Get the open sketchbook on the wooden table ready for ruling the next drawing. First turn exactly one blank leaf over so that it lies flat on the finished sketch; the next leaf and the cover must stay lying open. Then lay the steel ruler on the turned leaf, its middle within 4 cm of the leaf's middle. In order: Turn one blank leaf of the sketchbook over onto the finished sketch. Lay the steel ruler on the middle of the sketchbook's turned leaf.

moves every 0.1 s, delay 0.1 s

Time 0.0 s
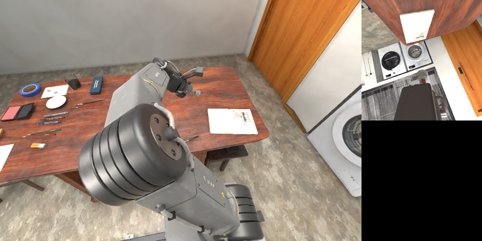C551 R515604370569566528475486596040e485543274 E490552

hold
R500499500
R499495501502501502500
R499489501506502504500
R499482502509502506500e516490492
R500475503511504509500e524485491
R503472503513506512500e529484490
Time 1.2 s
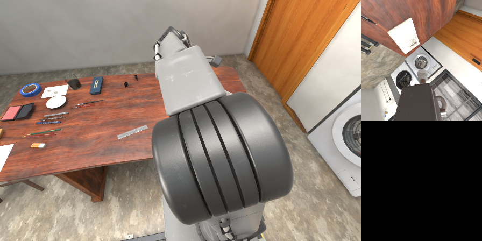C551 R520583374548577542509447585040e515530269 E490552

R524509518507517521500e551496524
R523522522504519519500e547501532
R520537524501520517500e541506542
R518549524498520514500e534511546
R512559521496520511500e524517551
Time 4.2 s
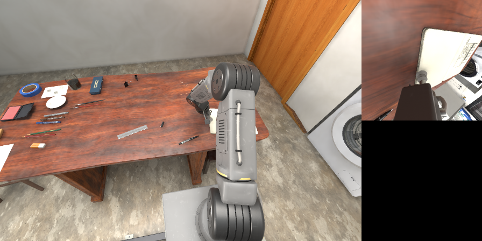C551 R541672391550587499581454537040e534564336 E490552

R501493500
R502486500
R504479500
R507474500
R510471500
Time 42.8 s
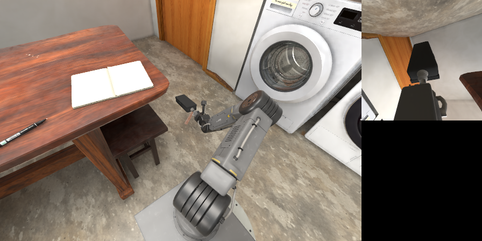C550 R516681427461531587408497460000e561594343 E465550

R500533524493506497500
R501533524493505497500
R501533524493505497500
R501533524493505497500
R501533524492505497500
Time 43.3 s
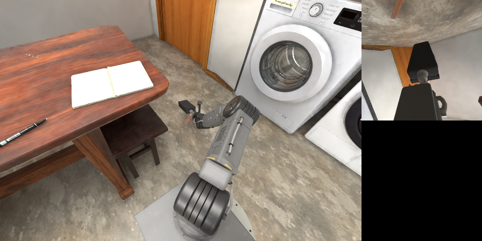C550 R516700441472545585405497470000e551607351 E465550

R500533524493505497500
R501532523493505496500
R501530521494505497500
R500524518495504498500
R501520515496503498500
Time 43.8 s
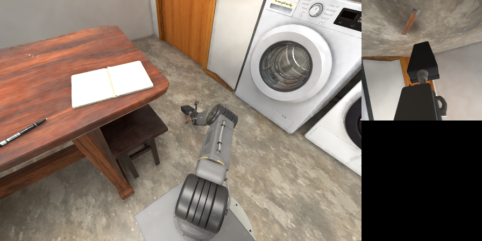C550 R516717453481557580402499478000e538624356 E465550

R501514511497502498500
R501509506498502499500
R500503503
R500501501
hold
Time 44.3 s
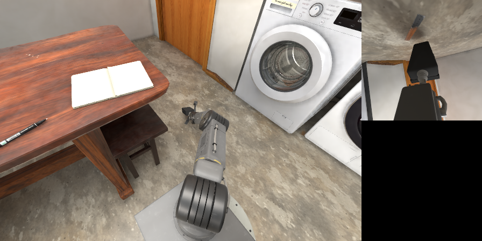C550 R516722456485560578402500481000e533630356 E465550

hold
R497507501
R494515501
R495517501
R498515501
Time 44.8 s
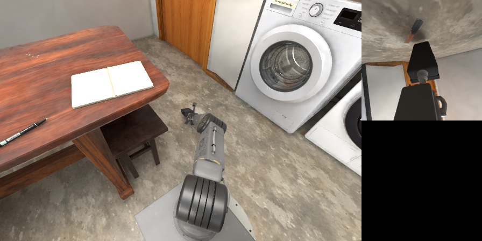C550 R515727457484560578402500481000e531637355 E465550

R500513500
R501511500
R501508500501500500500
R500505500
hold
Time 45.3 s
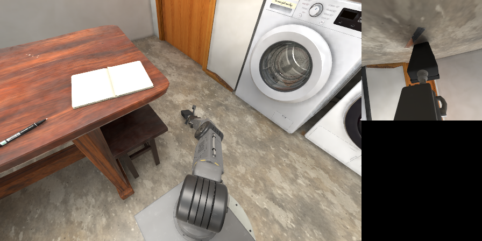C550 R515732457484560579402500480000e529645352 E465550

R500501500
hold
hold
R501500499
R503499498499500500500
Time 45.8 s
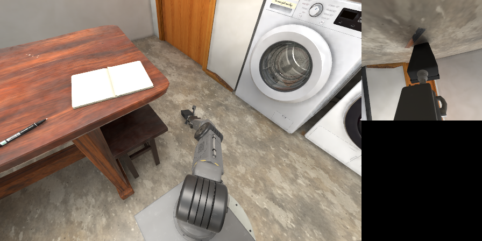C550 R515732457484560579402500480000e530645352 E465550

R506498498
R508498498499500500500
R509499496498500500500
R511499495
R511499494498500499500
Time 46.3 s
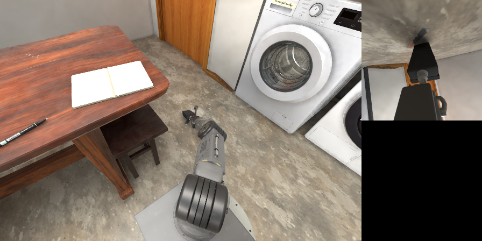C550 R519732455484561577402500480000e534642352 E465550

R511498493498500499500
R511498491498500500500e515491499
R511498490498500500500
R511498488498500500500
R510498487498500499500
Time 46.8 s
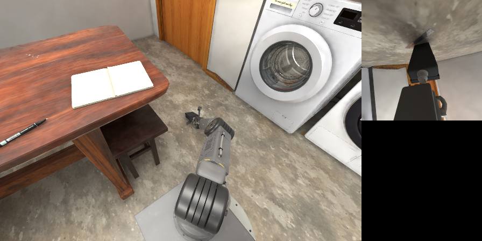C550 R526731449485564575402500480000e541636352 E465550

R508498486498499499500
R507498486498499500500
R506498486498500500500
R504498485498500500500
R502498484498500499500
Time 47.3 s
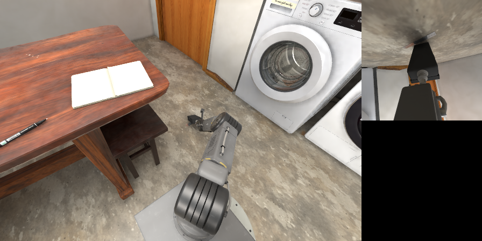C550 R529729441485566573402500479000e546627352 E465550

R501498484497500499500
R501498485
R501499485498500500500
R501499486498500500500
R501499488
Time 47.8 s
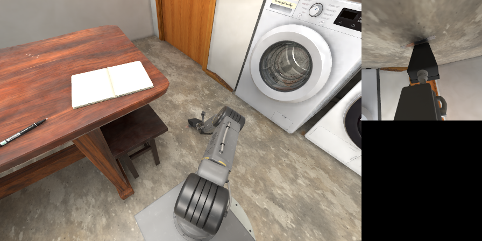C550 R530728433485569571402500480000e547620353 E465550

R501499493499500500500
hold
hold
hold
R500500496499500500500
R500499491
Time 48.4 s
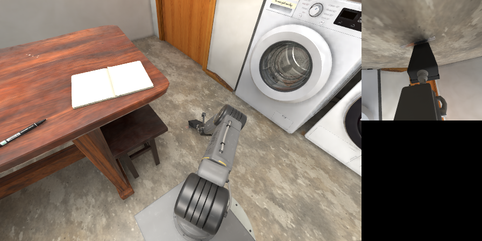C550 R530728430485570570402500480000e547618353 E465550

R501498484499500500500
R502498479498499500500
R502498474497499499500e508487497
R502498470
R503498469498500500500
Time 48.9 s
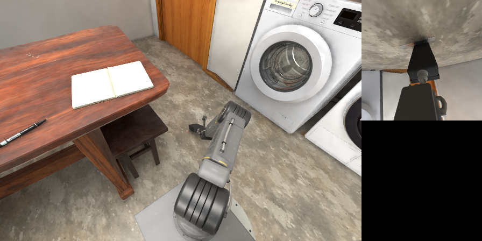C550 R531727418486572568402501479000e550611352 E465550

R503498469497500500500
R502498469497500499500
R502498469497500499500
R502498469497499500500
R503498469497499500500
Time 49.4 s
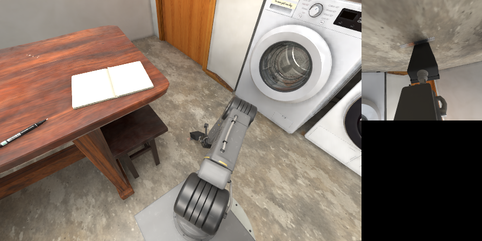C550 R533726400486575564402500478000e552604350 E465550

R502498469497500500500e508492494
R502498469497500499500e508493494
R502498469e505493496
R503498469498500500500e505494496
R503499469497500500500e505495496
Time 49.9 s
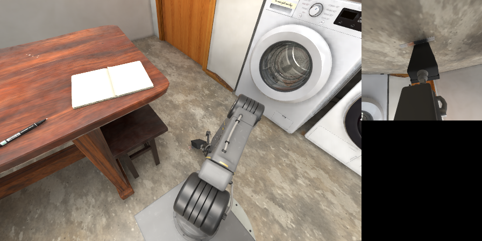C550 R534724383486578561402500478000e556600347 E465550

R502499469497499499500e505495496
R502498469497499499500e506496495
R502498469497500500500e506498495
R503498469497500500500e506498495
R502499470e507500495
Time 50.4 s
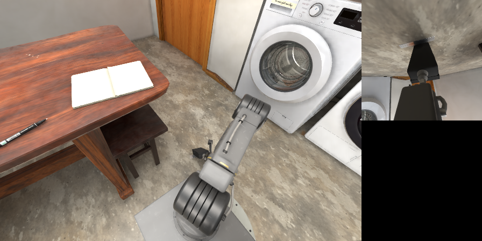C550 R535723365487581557403500477000e559598345 E465550

R502499473498500499500e506500496
R502499477498500499500
R501499483498499500500
R501500489
R500500494499500500500
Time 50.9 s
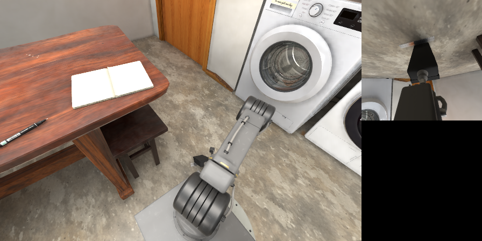C550 R536723354487582555403500477000e562598343 E465550

R500500498
hold
hold
R499496503501500500500
R497491506502499501500
R495485509505498502500
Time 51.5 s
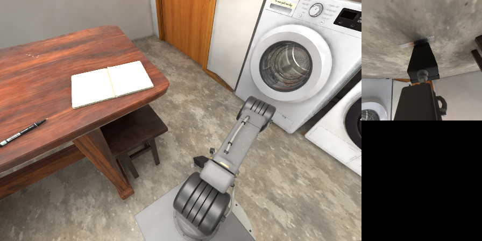C550 R536722354487582555403500477000e562596343 E465550

R493479512507497503500
R491472516509497504500e505482490
R489468519510497505500e504481489
R488466520511496505500e502479490
R487465520511496505500e501480490
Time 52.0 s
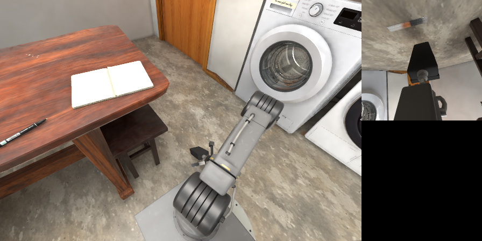C550 R531707363478572566404497471000e563586338 E465550

R487465519511496505500e501481490
R487466519511496505500e500482491
R486466518511495505500e499484491
R485465517512495505500
R484465517512496505500
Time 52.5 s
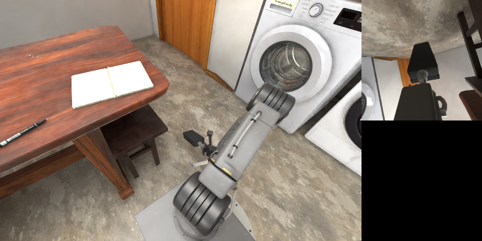C550 R523688373466555577407496462000e562576333 E465550

R483465516511496505500
R483465514511496505500
R482465513511496505500
R481465512511496505500e496489493
R479466511511496505500
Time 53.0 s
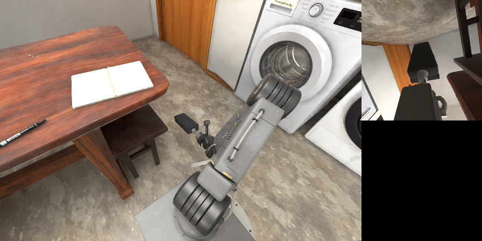C550 R514668381456534583411496454000e559567330 E465550

R478466508511496505500
R476466506512496505500
R475468503512496505500
R474470500511496505500
R476475497509496504500
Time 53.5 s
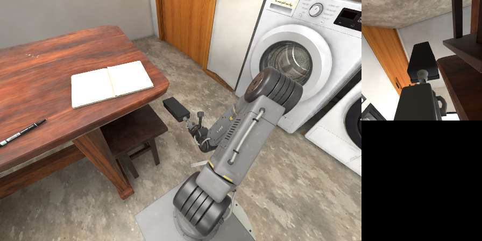C550 R501650385448512584415498447000e554562329 E465550

R479480496508497504500
R485487495506498503500e500502502
R490492496504499502500e502502501
hold
hold
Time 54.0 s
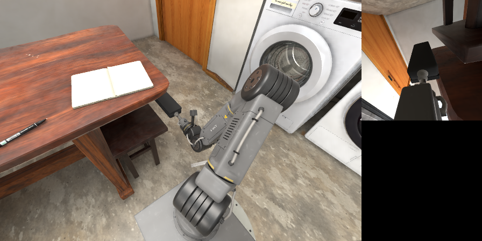C550 R492641383444500583417500444000e553561329 E465550

R500500500
hold
B500501500
B500508500
B500522500
B500537500
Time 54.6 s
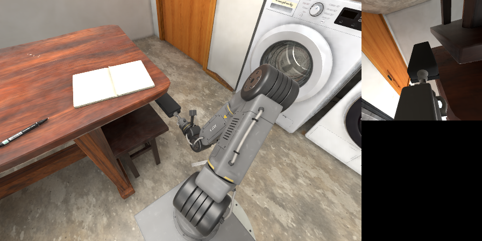C550 R492642382444500583417500444000e553562329 E465550

B500548500
B500554500
B500556501
B500552501
B500543500
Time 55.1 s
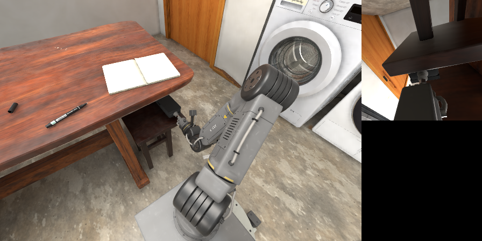C550 R492641383444500583417500444000e553561330 E465550

B500531500
B500517500
hold
hold
hold
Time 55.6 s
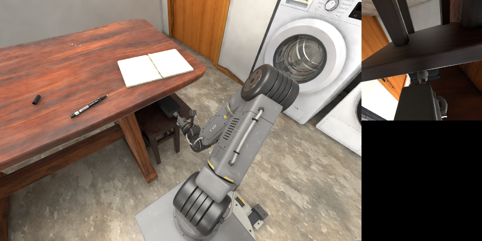C550 R492641382444500583417500444000e553562329 E465550

hold
hold
R501505501
R502511501
R501511501
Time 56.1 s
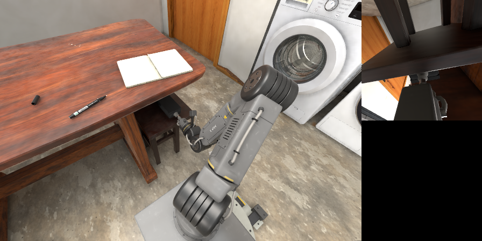C550 R492644383444500583417500444000e554564331 E465550

R500507500
R500505500
R500503500500500500530
hold
hold
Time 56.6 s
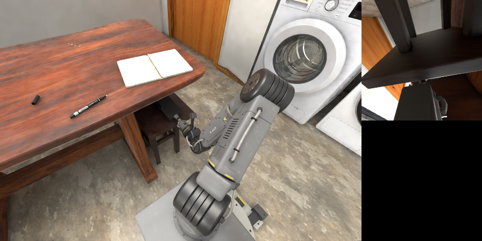C550 R492646383444500583417500444000e554567333 E465550

hold
hold
hold
hold
R502500498
R503499496
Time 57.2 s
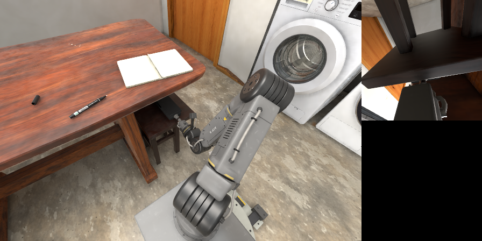C550 R493646382444500583417500444040e555566333 E465550

R502499497
hold
hold
R512498498
R522496497
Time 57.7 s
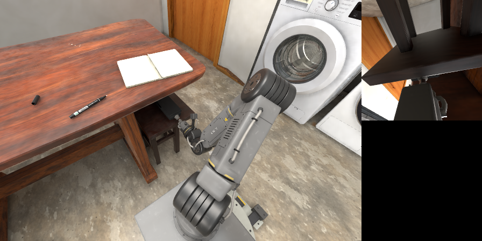C550 R495646381444500583417500444040e556565331 E465550

R521497499499500499500
R518499502497500497500
R523502505494500496500
R532505507492499494500
R540509508491499493500
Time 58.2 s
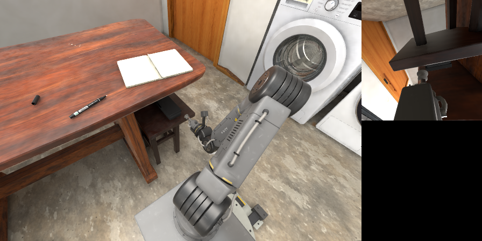C550 R509646383444510582418501443040e556558323 E465550

R547514509490499493500
R548520510489498493500e509501492
R546525510489498493500
R542531509490497494500
R539535509491497495500
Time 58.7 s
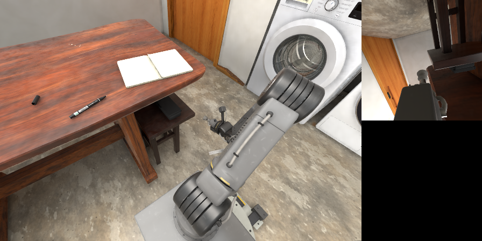C550 R534658388443533575420500440040e561560321 E465550

R536538508491497495500
R533541507490497495500
R529543507490498495500
R527545507490498495500
R524547507489497494500
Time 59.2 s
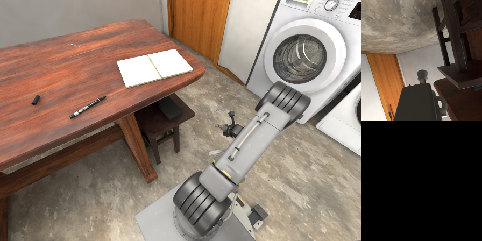C550 R552682393443551564424495436040e566576330 E465550

R521548506489497492500
R519549505489498491500
R517550505488498490500
R515551505486498488500
R513551504485498486500
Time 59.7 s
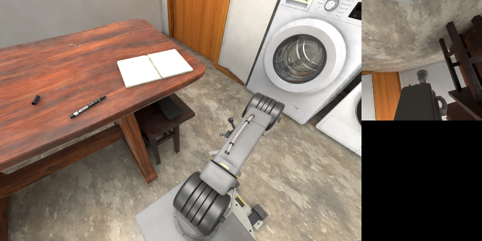C550 R562710396451573547426493433040e562595342 E465550

R512551504484498484500
R511552504484499482500
R509553504482499480500
R508551503481499479500
R506544503484499480500
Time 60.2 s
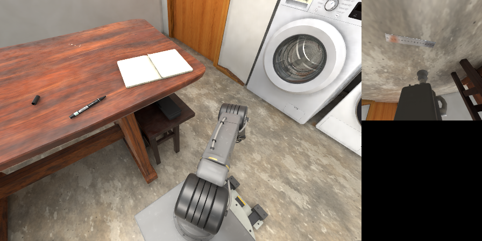C550 R568739397479596517427496432040e543619355 E465550

R505536503487499482500
R502526502490499487500
R501517501493500491500
R501508500
R500502500499500498500
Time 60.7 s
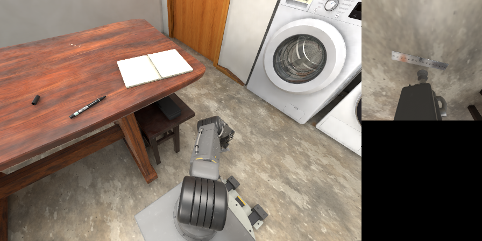C550 R570751398499600500427500432040e531637355 E465550

hold
hold
hold
hold
R500512500
R500524500
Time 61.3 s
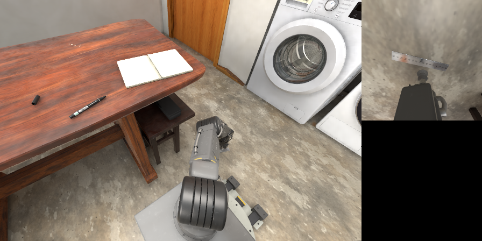C550 R570753399500600500427500432040e531639354 E465550

R500523499
R500516500500500500460
R500512500
R500508500
R500504500
